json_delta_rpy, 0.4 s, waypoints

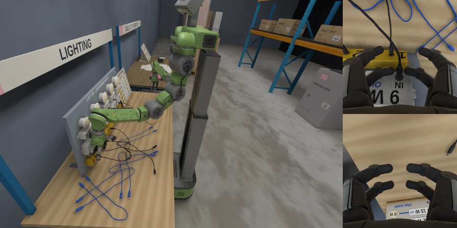R 271 -484 919, 0 0 -100, 18 98 0, 22, tips 18 -19 131, 18 19 131, -18 19 131, -18 -20 131. L 513 458 919, 15 0 -99, -1 100 0, 66, tips 19 43 145, 18 -39 147, -18 -18 129, -18 17 130. Base. Camera 171 1117 1636, -6 -84 -54, -100 1 10

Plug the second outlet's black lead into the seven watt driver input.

{"right": {"position": {"x": -0.2, "y": -0.2, "z": 0.0}, "thumb": {"thumb_x": 0.0, "thumb_y": -0.3, "thumb_z": -0.2}, "index": {"index_x": 0.0, "index_y": 0.2, "index_z": 0.0}, "middle": {"middle_x": 0.0, "middle_y": 0.6, "middle_z": -0.1}, "ring": {"ring_x": 0.0, "ring_y": 0.1, "ring_z": 0.2}}, "left": {"position": {"x": -36.6, "y": -3.0, "z": 13.1}, "rotation": {"roll": -0.2, "pitch": 0.0, "yaw": 12.1}, "grip": 0.46, "thumb": {"thumb_x": 0.0, "thumb_y": -8.6, "thumb_z": -10.8}, "index": {"index_x": 0.0, "index_y": 0.7, "index_z": -7.1}, "middle": {"middle_x": 0.0, "middle_y": -14.4, "middle_z": 2.4}, "ring": {"ring_x": 0.0, "ring_y": 15.7, "ring_z": 2.2}}, "base": {"forward": 0.2, "left": 0.1, "turn_left": 0.0}}
